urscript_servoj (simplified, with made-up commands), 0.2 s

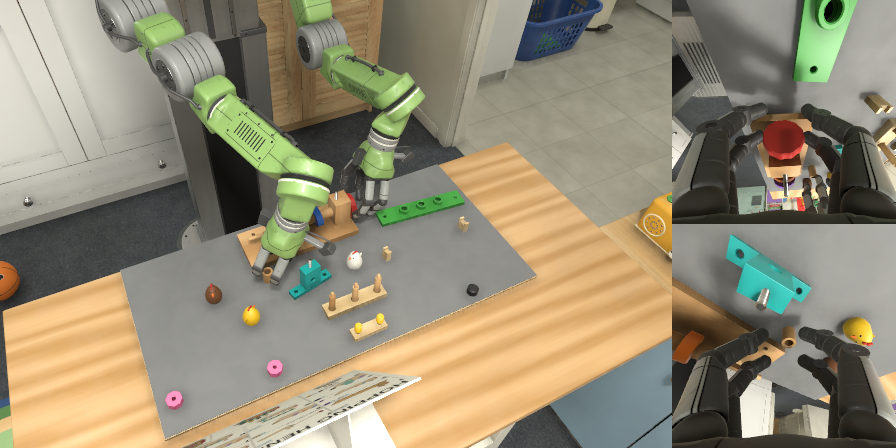R joints -18 21 49 16 37 -125 108, 536 -79 64, -21 -19 -96, 69 -72 -1, 32, tips 18 -24 146, 18 24 146, -18 24 146, -18 -24 146. L joints 4 -17 41 81 65 -128 -136, 451 144 51, 5 -32 -95, 100 -3 7, 36, tips 18 26 147, 18 -26 146, -18 -30 147, -18 30 147. Torso joints 759. Base. Camera 1131 -249 869, -59 30 -75, 43 90 2
right: servoj([-0.3148, 0.3673, 0.8564, 0.2720, 0.6494, -2.1825, 1.8795])
right: rq_move(189)
right: set_thumb([0.018, -0.024, 0.146])
right: set_index([0.018, 0.024, 0.146])
right: set_middle([-0.018, 0.024, 0.146])
right: set_ring([-0.018, -0.024, 0.146])
left: servoj([0.0730, -0.2944, 0.7097, 1.4201, 1.1413, -2.2426, -2.3720])
left: rq_move(182)
left: set_thumb([0.018, 0.026, 0.147])
left: set_index([0.018, -0.026, 0.146])
left: set_middle([-0.018, -0.030, 0.147])
left: set_ring([-0.018, 0.030, 0.147])
set_torso([0.759])
set_base([0.000, 0.000, 0.0000])

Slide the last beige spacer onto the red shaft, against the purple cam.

right: servoj([-0.3131, 0.5698, 0.6302, 0.1998, 0.6112, -2.1395, 1.9397])
right: set_index([0.018, 0.024, 0.147])
right: set_middle([-0.018, 0.025, 0.147])
right: set_ring([-0.018, -0.024, 0.147])
left: servoj([0.0741, -0.3062, 0.7307, 1.4110, 1.1428, -2.2423, -2.3729])
left: set_index([0.018, -0.026, 0.147])
left: set_middle([-0.018, 0.010, 0.130])
left: set_ring([-0.018, -0.010, 0.130])
set_torso([0.758])
set_base([0.000, 0.000, -0.0001])
